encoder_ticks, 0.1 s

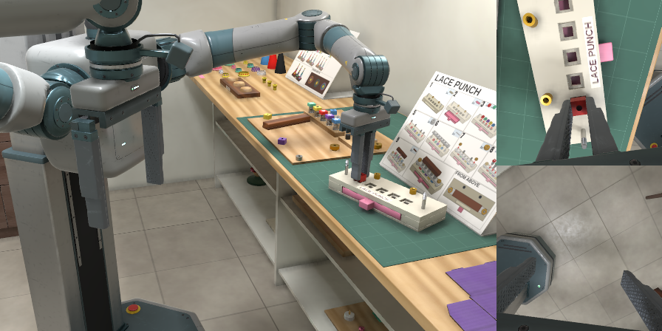R joints -1 116 21 119 -58 93 -145, 400 -451 1072, 0 0 -100, 0 -100 0, 128. L joints 102 40 -105 99 -82 82 25, 621 224 862, -1 0 -100, -55 -84 0, 21. Torso joints 587. Base. Camera 774 -987 1382, -32 86 -39, 94 35 0
2032,3367,2285,3402,1386,3102,397,128,3209,2502,855,3179,1117,2977,2328,21,587,0,0,2048

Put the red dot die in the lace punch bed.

2032,3367,2285,3402,1386,3102,397,128,3202,2503,853,3180,1110,2970,2329,0,587,0,0,2048
